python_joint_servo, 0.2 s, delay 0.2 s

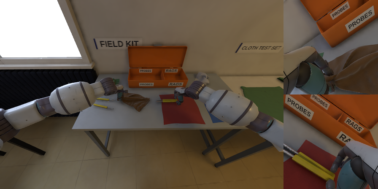R joints 65 54 -56 105 37 -62 47, 739 -280 832, 0 1 -100, 100 3 0, 11, tips 25 36 133, 26 78 135, 8 56 78. L joints 81 47 -75 106 35 -68 63, 747 168 848, -1 0 -100, -100 0 1, 0, tips 22 -52 152, 31 -71 154, 6 -66 152. Torso joints 481. Base. Head 0 45. Camera 196 0 1447, 71 0 -71, 0 -100 0
right.servo_j([1.130, 0.946, -0.976, 1.832, 0.650, -1.085, 0.828])
right.gripper.move(0.011)
right.move_thumb(0.025, 0.036, 0.133)
right.move_index(0.026, 0.078, 0.135)
right.move_middle(0.008, 0.056, 0.078)
left.servo_j([1.410, 0.821, -1.310, 1.845, 0.604, -1.192, 1.107])
left.gripper.move(0.000)
left.move_thumb(0.022, -0.052, 0.152)
left.move_index(0.031, -0.071, 0.154)
left.move_middle(0.006, -0.066, 0.152)
torso.move(0.481)
base.move(0.000, 0.000, 0.000)
head.move(0.001, 0.786)

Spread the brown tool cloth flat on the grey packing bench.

right.servo_j([1.136, 0.986, -0.980, 1.807, 0.691, -1.037, 0.793])
right.gripper.move(0.000)
right.move_thumb(0.025, 0.042, 0.131)
right.move_index(0.028, 0.069, 0.130)
right.move_middle(0.008, 0.056, 0.079)
left.move_thumb(0.024, -0.070, 0.144)
left.move_index(0.029, -0.055, 0.148)
left.move_middle(0.007, -0.063, 0.151)
